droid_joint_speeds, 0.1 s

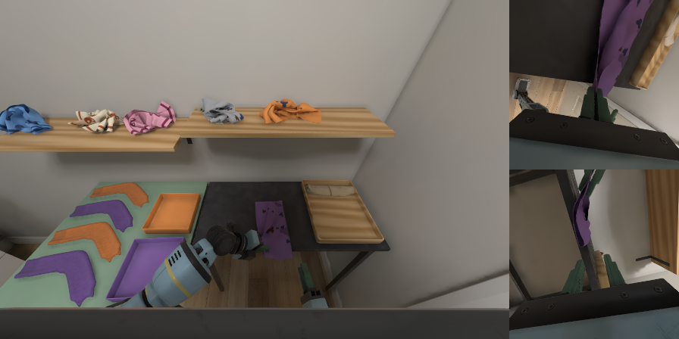R joints -19 3 -12 87 6 35 -98, 323 -172 10, 99 14 5, -5 -2 100, 36. L joints 26 15 -46 94 47 -57 53, 386 -37 30, 17 -68 -71, 16 -69 70, 3. Torso joints 507. Base. Head 0 42. Camera 110 0 679, 74 0 -67, 0 -100 0

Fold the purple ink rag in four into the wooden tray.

[0.17, -0.15, -0.04, -0.31, -0.06, 0.11, -0.07, 0.67, 0.00, 0.00, 0.00, 0.00, 0.00, 0.00, 0.00, 0.97, 0.000, 0.000, 0.000, 0.00, 0.00, 0.00]
